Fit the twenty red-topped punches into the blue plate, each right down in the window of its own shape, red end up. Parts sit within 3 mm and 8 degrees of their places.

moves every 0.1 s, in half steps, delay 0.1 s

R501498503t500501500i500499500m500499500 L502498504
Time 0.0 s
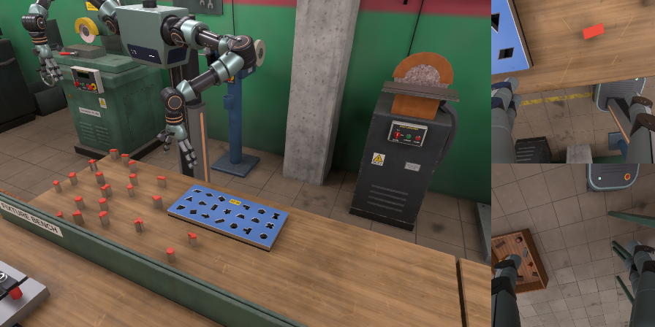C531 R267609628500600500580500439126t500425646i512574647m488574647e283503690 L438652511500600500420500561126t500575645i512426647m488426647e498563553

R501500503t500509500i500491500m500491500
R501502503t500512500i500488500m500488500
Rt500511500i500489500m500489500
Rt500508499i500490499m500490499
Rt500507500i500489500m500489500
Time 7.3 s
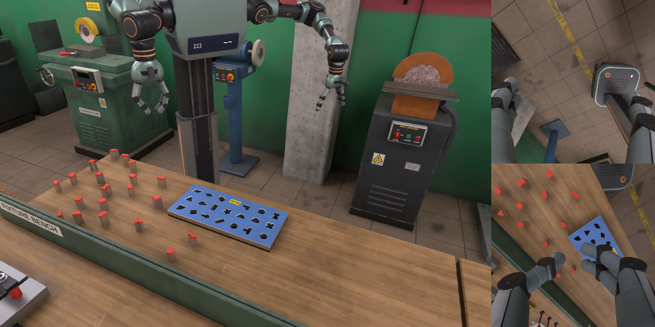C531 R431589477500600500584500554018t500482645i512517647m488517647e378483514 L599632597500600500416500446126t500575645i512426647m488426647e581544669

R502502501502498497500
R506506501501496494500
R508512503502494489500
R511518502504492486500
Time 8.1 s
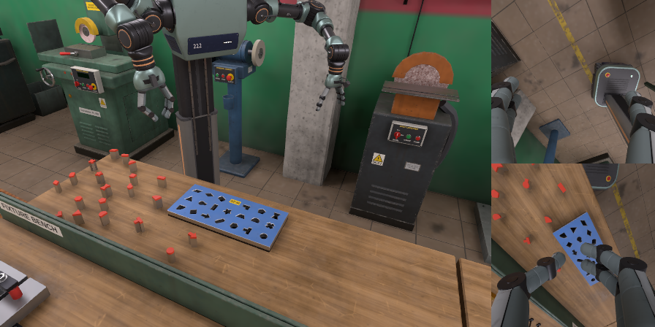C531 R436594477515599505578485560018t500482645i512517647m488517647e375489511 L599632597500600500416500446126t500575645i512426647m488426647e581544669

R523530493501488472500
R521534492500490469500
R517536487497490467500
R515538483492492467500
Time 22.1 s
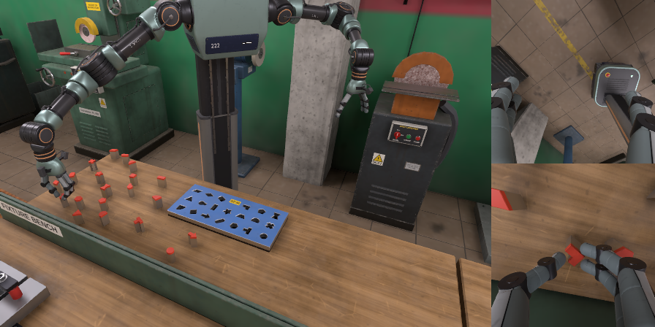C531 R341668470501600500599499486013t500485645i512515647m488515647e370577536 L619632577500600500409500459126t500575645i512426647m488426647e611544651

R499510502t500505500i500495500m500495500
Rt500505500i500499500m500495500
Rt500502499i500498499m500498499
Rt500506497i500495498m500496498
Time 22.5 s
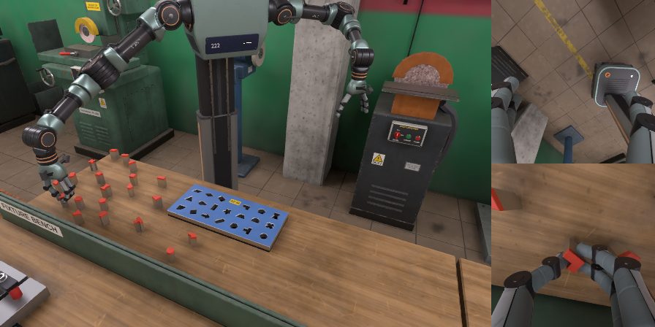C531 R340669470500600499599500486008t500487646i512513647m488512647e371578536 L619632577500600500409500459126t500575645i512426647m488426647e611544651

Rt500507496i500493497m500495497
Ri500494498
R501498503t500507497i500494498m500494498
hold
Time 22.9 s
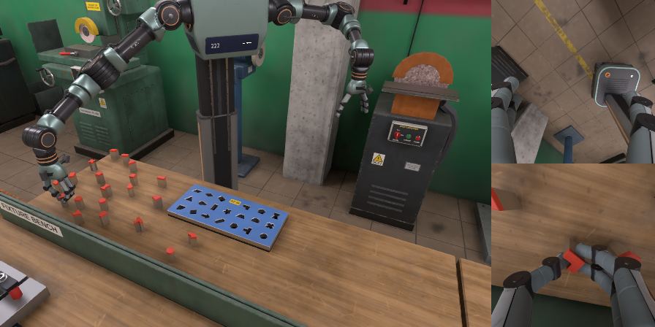C531 R340670470500600500599500486006t500488645i512511646m488511646e371578536 L619632577500600500409500459126t500575645i512426647m488426647e611544651

hold
Rm500495498
R499496502
R499484502
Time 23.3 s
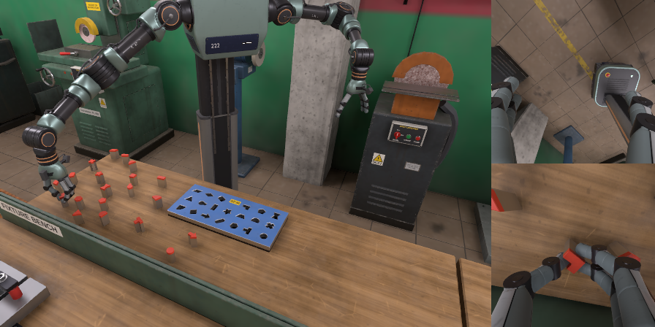C531 R340670470500600500599500486006t500488645i512511646m488511646e371578536 L619632577500600500409500459126t500575645i512426647m488426647e611544651

R502468501
R513440501500498500500
R535418501
R573422501500494500500t500508497i500494498m500494498
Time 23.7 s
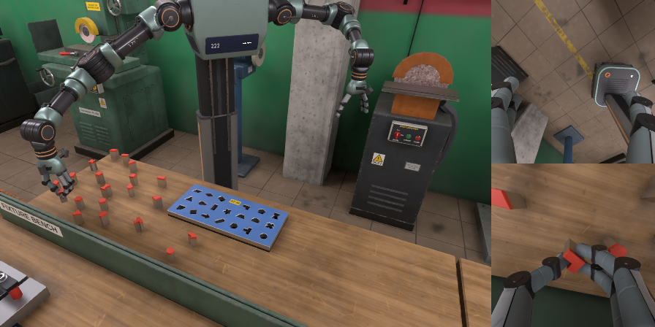C531 R343659470500600499599500486006t500488645i512511646m488511646e363570541 L619632577500600500409500459126t500575645i512426647m488426647e611544651

R607444499501490498500t500509496i500493497m500493497
R626470499501490498500t500510496i500492497m500492497
R626488494499490497500
R626496494499490497500
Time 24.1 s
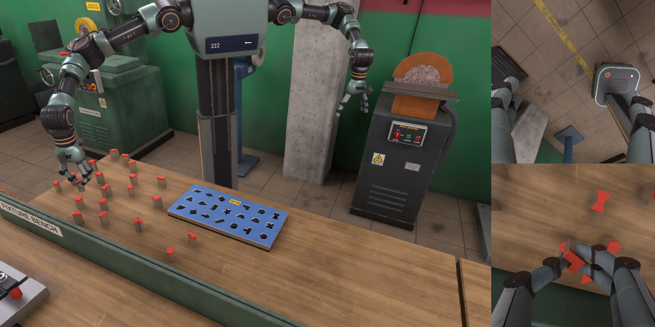C531 R367652469500600500600500493005t500488645i512511646m488511646e359564543 L619632577500600500409500459126t500575645i512426647m488426647e611544651

R626498494499490497500
R624498498501490498500
R624498498501490498500
R624496495500490500500
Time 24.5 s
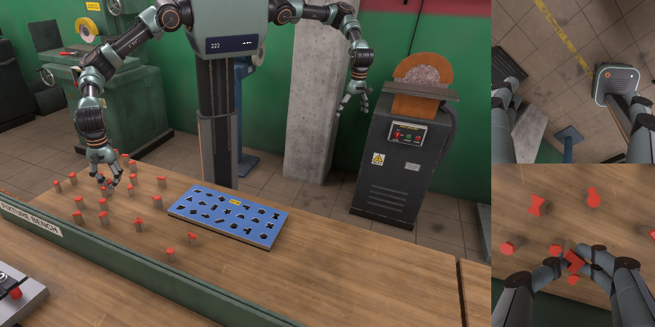C531 R392652468501600500600499500005t500488645i512511646m488511646e368579543 L619632577500600500409500459126t500575645i512426647m488426647e611544651

R628498495498488499500
R626498494500488500500
R625498496501490498500
R623498497501490498500
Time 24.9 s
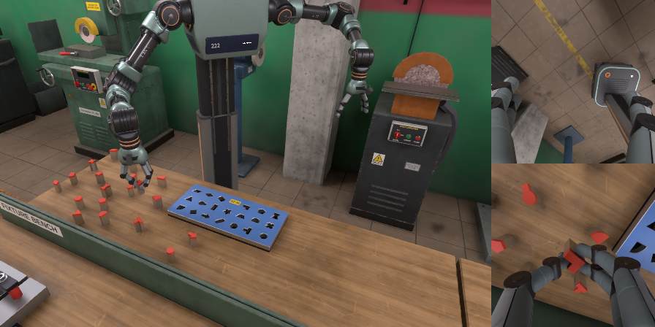C531 R419652466501600500600499508005t500488645i512511646m488511646e388597540 L619632577500600500409500459126t500575645i512426647m488426647e611544651

R623498497500490500500
R627498497500490500500
R627498497500490500500
R625498496498490499500
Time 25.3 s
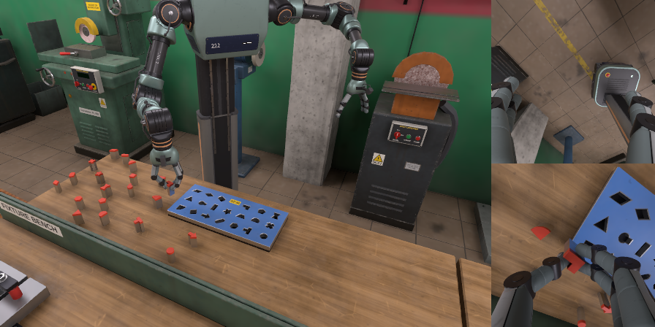C531 R441652466501600501599499514005t500488645i512511646m488511646e407604538 L619632577500600500409500459126t500575645i512426647m488426647e611544651

R623496497498490499500
R623498497500490500500
R621498496500490500500
R622498494499488497500
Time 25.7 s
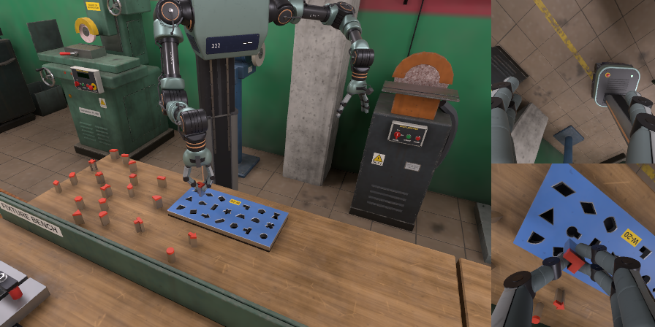C531 R467652464501600501598499521005t500488645i512511646m488511646e433607537 L619632577500600500409500459126t500575645i512426647m488426647e611544651

R624498495499488497500
R620498497500490500500
R608502497500492500500
R586518498498494499500
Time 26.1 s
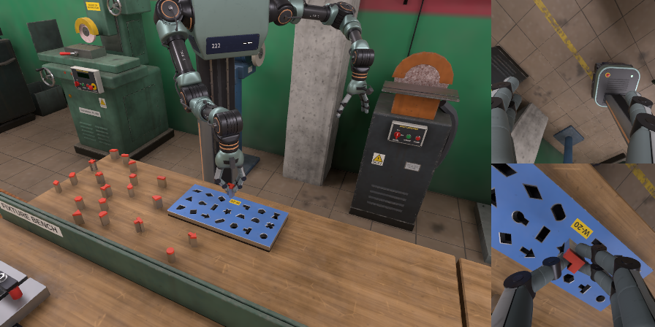C531 R496653463501600501596499530005t500488645i512511646m488511646e457598533 L619632577500600500409500459126t500575645i512426647m488426647e611544651

R550536499498496499500
R523538500
R504524500
R497510501
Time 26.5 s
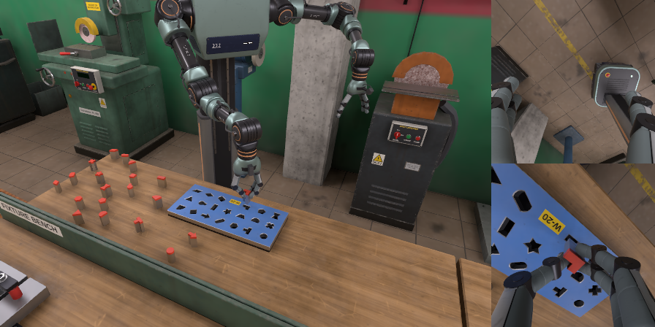C531 R503659463501600501595499531005t500488645i512511646m488511646e462595531 L619632577500600500409500459126t500575645i512426647m488426647e611544651

R494502501
hold
hold
hold
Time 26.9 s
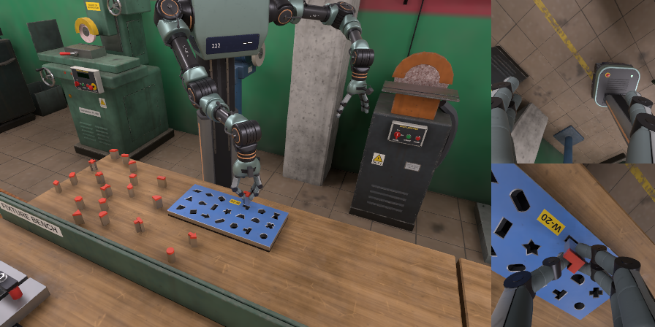C531 R503660463501600501595499531005t500488645i512511646m488511646e462595531 L619632577500600500409500459126t500575645i512426647m488426647e611544651

hold
R494498501
R493498500
hold
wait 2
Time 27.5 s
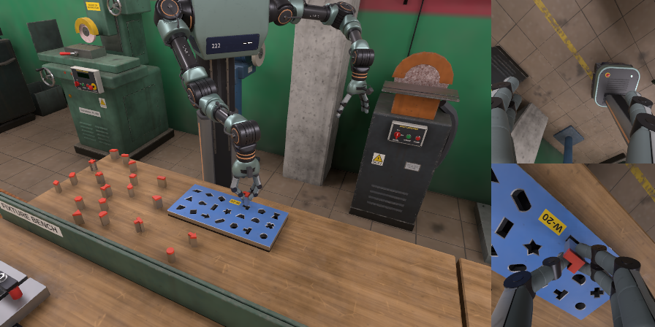C531 R502660463501600501595498531005t500488645i512511646m488511646e461595531 L619632577500600500409500459126t500575645i512426647m488426647e611544651

R499500502501498498500
R499506502502498497500
R498508499502500497500
R498508499502500497500
R497508501
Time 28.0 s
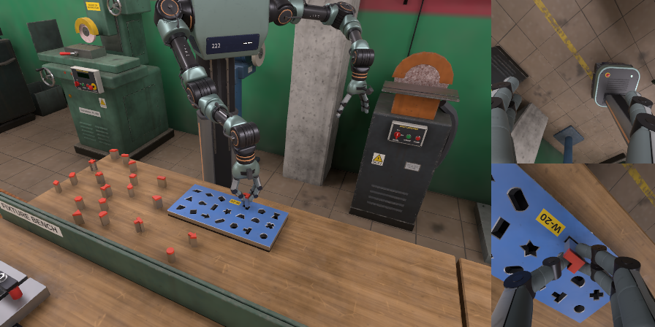C531 R503662462503600502595496532005t500488645i512511646m488511646e461594530 L619632577500600500409500459126t500575645i512426647m488426647e611544651

R496510502
R496510502
R496512502
R497512501
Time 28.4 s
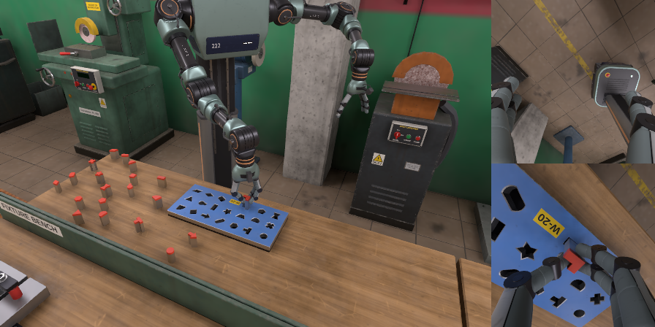C531 R503664462504600502595496532005t500488645i512511646m488511646e461594529 L619632577500600500409500459126t500575645i512426647m488426647e611544651

R497514501
R497510501
R496506502
hold
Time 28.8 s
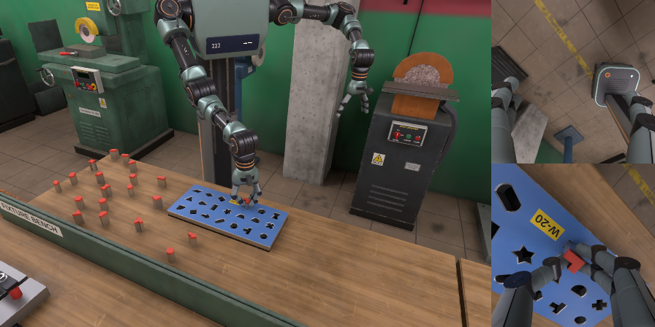C531 R503668462504600503595496532005t500488645i512511646m488511646e461594528 L619632577500600500409500459126t500575645i512426647m488426647e611544651

hold
Rt500507497i500494498m500494498
R497498501t500502499i500498499m500498499
Rt500499500i500501500m500501500
Rt500498500i500502500m500502500
Rt500497500i500503500m500503500
Rt500498500
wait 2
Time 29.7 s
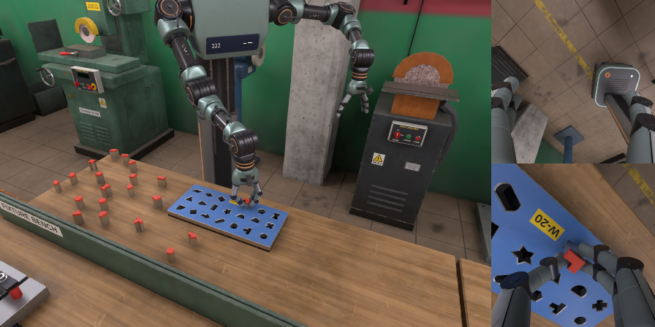C531 R503668462504600502595496532012t500485645i512515647m488514647e461594528 L619632577500600500409500459126t500575645i512426647m488426647e611544651

R499496502t500499500m500501500
R498484503
R496470502t500495500i500504500m500504500
R491454504500498500500m500504500
R480446509500494500500i500504500m500504500
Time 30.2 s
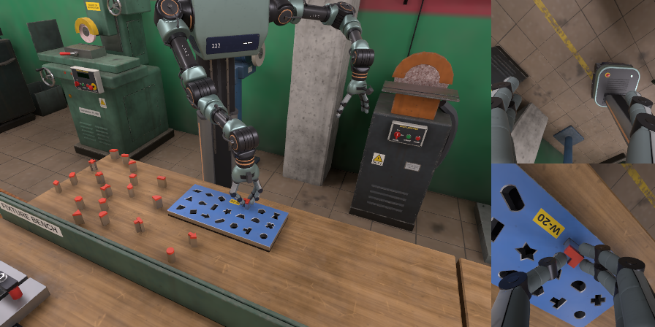C531 R503664462504600502595496532016t500483645i512516647m488516647e460594529 L619632577500600500409500459126t500575645i512426647m488426647e611544651

R456460522500486500500
R427484534500478500500
R400498546501468503500
R387500552501462503500
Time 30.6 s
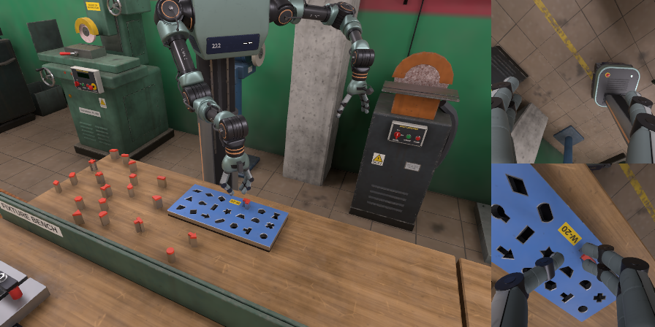C531 R489657469503600502589496546022t500480645i512519647m488519647e452604538 L619632577500600500409500459126t500575645i512426647m488426647e611544651

R382500553499462502500
R379500554500462500500
R378498556500460500500
R379498554499460502500
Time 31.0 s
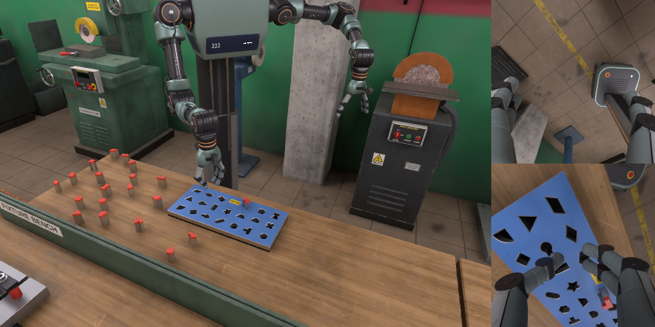C531 R468657478502600502575497566022t500480645i512519647m488519647e438611547 L619632577500600500409500459126t500575645i512426647m488426647e611544651

R381500555499460502500
R379500554499460502500
R379500554500460500500
R379500554500462500500
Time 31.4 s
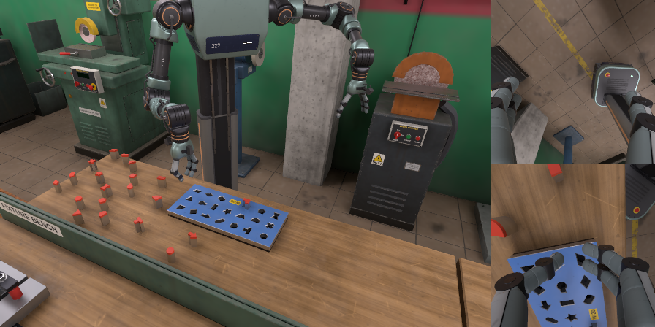C531 R440657491500600501550499587022t500480645i512519647m488519647e402610559 L619632577500600500409500459126t500575645i512426647m488426647e611544651

R392500548500466500500
R410500542500470500500
R440506528500480500500
R470510514500490500500
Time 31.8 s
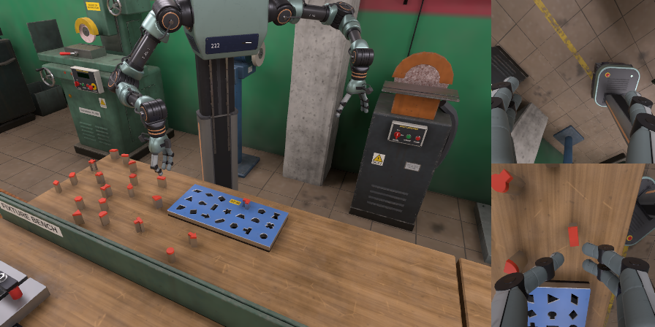C531 R422658499500600501531499595022t500480645i512519647m488519647e375594562 L619632577500600500409500459126t500575645i512426647m488426647e611544651

R488510504
hold
hold
R498498503
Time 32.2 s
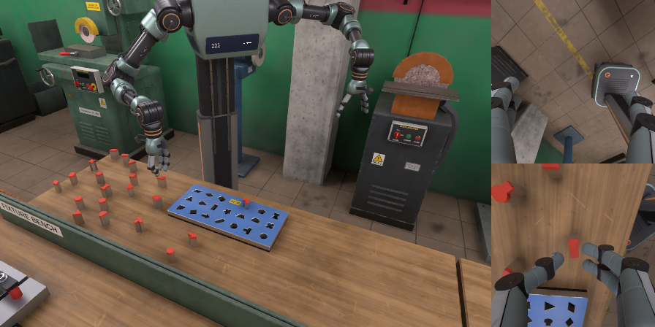C531 R421659499500600501529499596022t500480645i512519647m488519647e373593562 L619632577500600500409500459126t500575645i512426647m488426647e611544651

R498500503
R499506502498500499500
R499518502
R501534503
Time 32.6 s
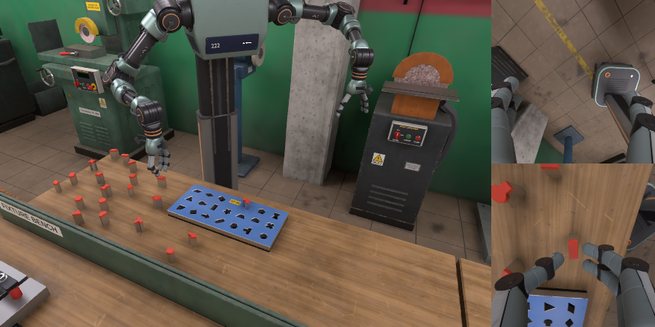C531 R421660500500600500529500596022t500480645i512519647m488519647e373593563 L619632577500600500409500459126t500575645i512426647m488426647e611544651

R501544503t500503500i500496500m500496500
R499538502t500504500i500495500m500495500
R497526501i500495500m500495500
R497512501t500504500i500495500m500495500
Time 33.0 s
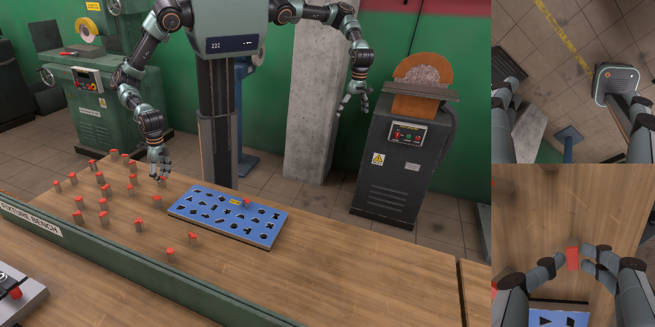C531 R421668500500600500529499596016t500483645i512516647m488516647e378598566 L619632577500600500409500459126t500575645i512426647m488426647e611544651

Rt500504500i500495500m500495500
R499500502498500499500t500504500i500495500m500495500
Rt500502499i500498499m500498499
Rt500505498i500495498m500495498
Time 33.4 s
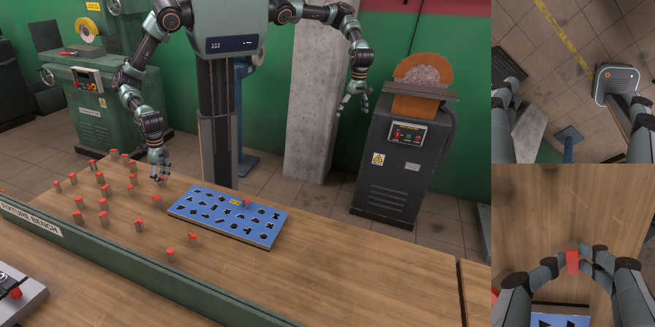C531 R421669500500600500529500596011t500484646i512513647m488513647e379598567 L619632577500600500409500459126t500575645i512426647m488426647e611544651

Rt500510495i500493496m500493496
hold
Rt500511496i500492497m500492497
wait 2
R501482498500502500500
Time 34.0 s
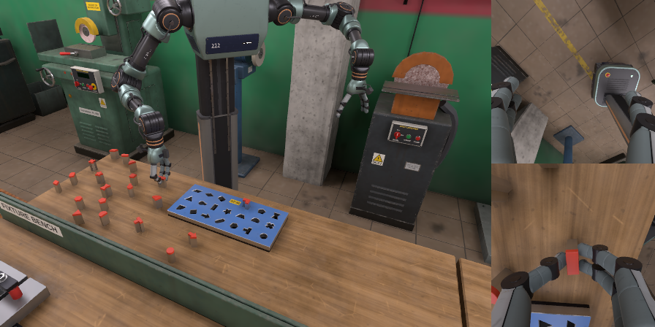C531 R421669500501600500529500596009t500486645i512512646m488512646e379598567 L619632577500600500409500459126t500575645i512426647m488426647e611544651

R509462494500510500500
R531434477500530500500
R555418461500552500500
R583426443500574500500
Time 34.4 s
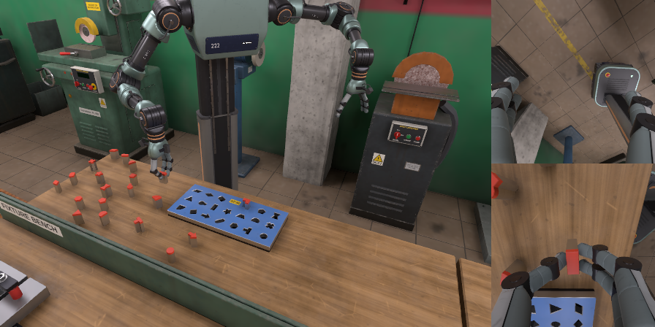C531 R425661497500600500542500591009t500486645i512512647m488513647e379598564 L619632577500600500409500459126t500575645i512426647m488426647e611544651

R599450432500590500500
R607476430500596500500
R607490430500598500500
R606498429500600500500
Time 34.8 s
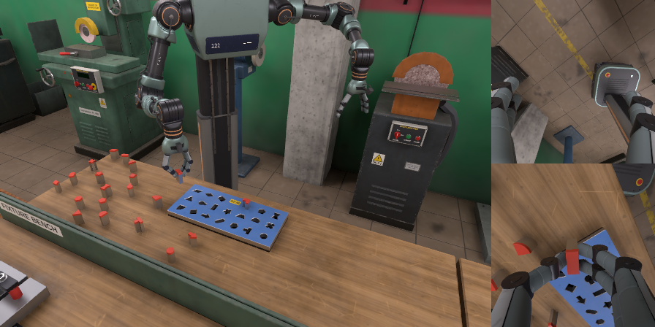C531 R445652483500600500588500548009t500486645i512512647m488513647e404609553 L619632577500600500409500459126t500575645i512426647m488426647e611544651

R600498431500596500500
R599498432498594499500
R594500436497588501500
R570518452497568501500
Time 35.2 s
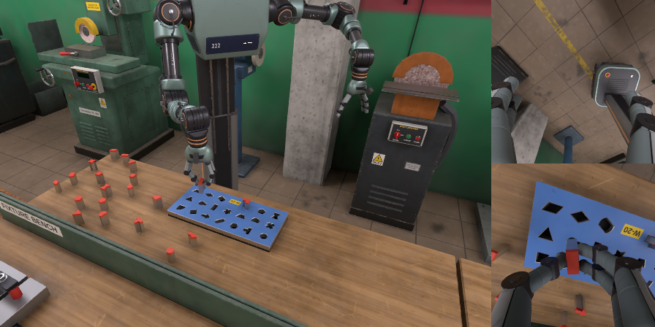C531 R469652467500600500597500475009t500486645i512512647m488513647e438607539 L619632577500600500409500459126t500575645i512426647m488426647e611544651

R542534470498544499500
R517538487498522499500
R502528497498508499500
R494514501
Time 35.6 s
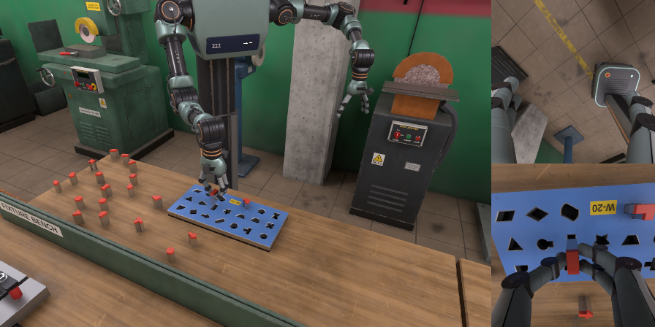C531 R476659462499600500590500456009t500486645i512512647m488513647e443604535 L619632577500600500409500459126t500575645i512426647m488426647e611544651

hold
hold
R499498502
hold
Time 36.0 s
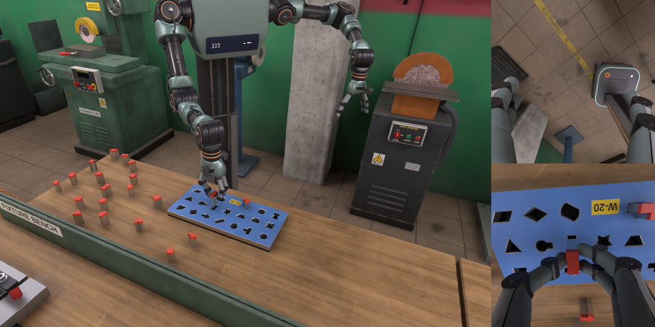C531 R475660462500600499590500456009t500486645i512512647m488513647e443605536 L619632577500600500409500459126t500575645i512426647m488426647e611544651

hold
R494502501499500497500
R494508501499500494500
R494510501497498493500
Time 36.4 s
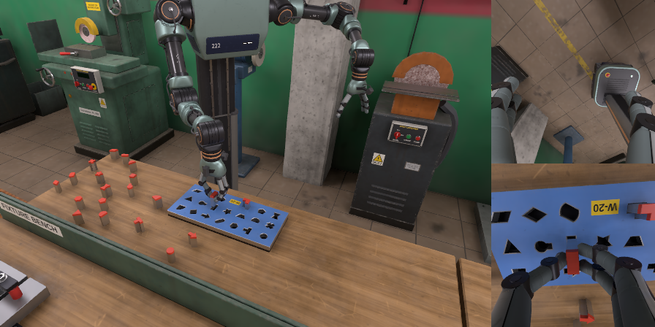C531 R475661462501600499590498456009t500486645i512512647m488513647e442605536 L619632577500600500409500459126t500575645i512426647m488426647e611544651

R496510502497498493500
R497508501
R497508501501500498500
R497510501501500498500
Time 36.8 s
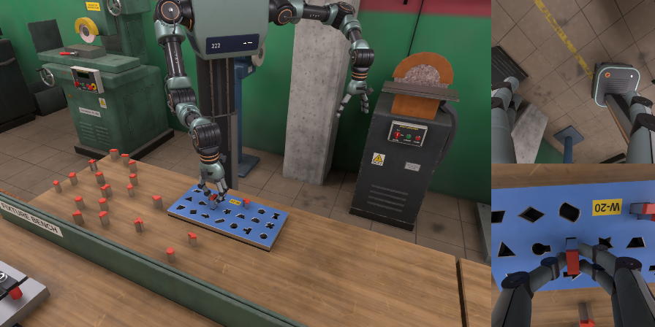C531 R475663462504600498590496456009t500486645i512512647m488513647e441606537 L619632577500600500409500459126t500575645i512426647m488426647e611544651

R497512501
R497514501
R497514501
R497510501
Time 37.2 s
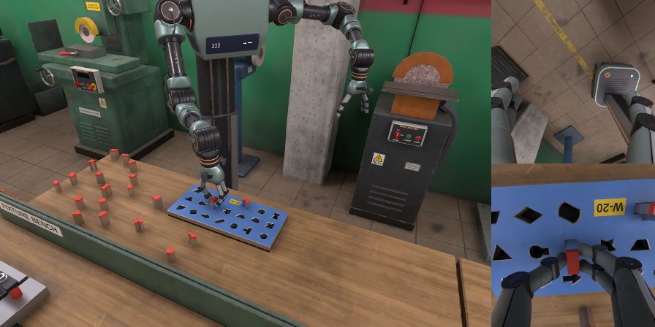C531 R475667462504600498590495456009t500486645i512512647m488513647e441606536 L619632577500600500409500459126t500575645i512426647m488426647e611544651

R499506502
hold
hold
R497500501t500507497i500494498m500494498
Rt500502499i500498499m500498499
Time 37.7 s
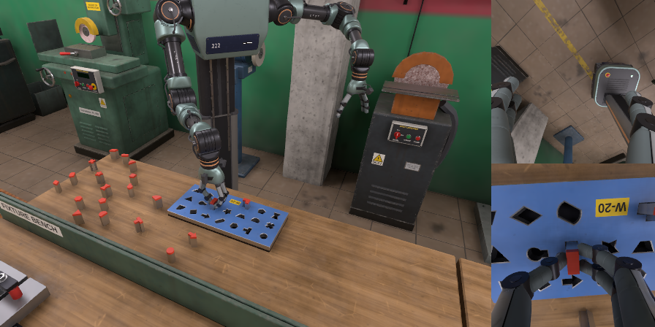C531 R475667462504600498590495456011t500485645i512513647m488513647e441606536 L619632577500600500409500459126t500575645i512426647m488426647e611544651

Rt500499500i500501500m500501500
Rt500498500i500502500m500502500
Rt500497500i500503500m500503500
hold
Ri500502500m500502500
Ri500502500m500502500
R496494502
R499478502502500504500
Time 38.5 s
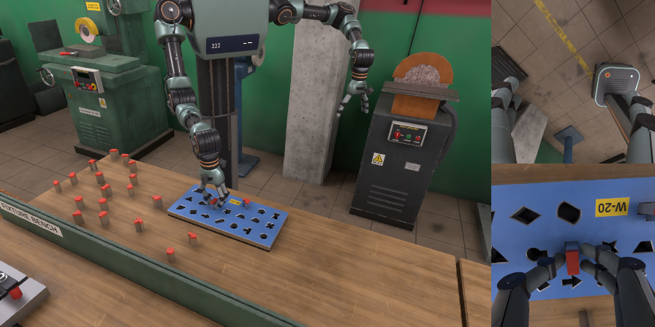C531 R475668462504600498590495456017t500482645i512516647m488516647e441606536 L619632577500600500409500459126t500575645i512426647m488426647e611544651

R499462502505500508500
R500450500503500507500
R497454501
R497468501
